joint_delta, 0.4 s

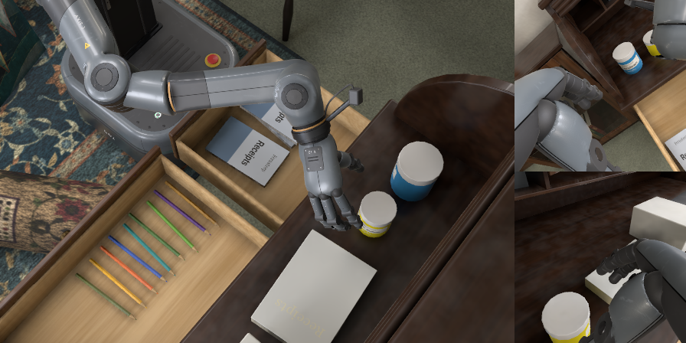R joints 71 40 -49 70 32 -78 111, 814 -209 259, 49 29 -82, 50 -87 -1, 90, tips 17 -7 123, 28 100 125, 6 101 125, -17 100 121. L joints 107 54 -53 89 -98 102 -123, 507 25 441, 0 0 -100, -100 0 0, 96, tips 17 13 122, 29 -106 123, 6 -107 125, -18 -107 121. Torso joints 397. Camera 992 -674 1417, -27 31 -91, 77 64 -1

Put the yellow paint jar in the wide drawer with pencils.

R509422464372472578512499t500500500i500500500m500500500r500500500
